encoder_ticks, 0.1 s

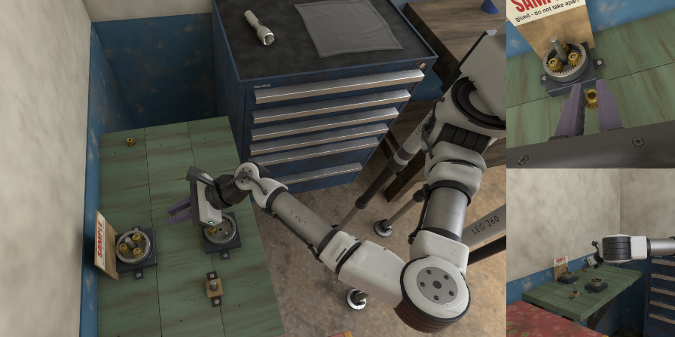R joints -58 93 102 117 149 57 -82, 856 3 97, 82 -1 -57, -1 -100 0, 15. Torso joints 629. Camera 765 321 786, -15 -51 -85, -98 18 6
1388,3107,3210,3377,3746,2695,1116,15,629

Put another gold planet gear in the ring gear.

1309,3123,3203,3488,3756,2740,1087,0,628
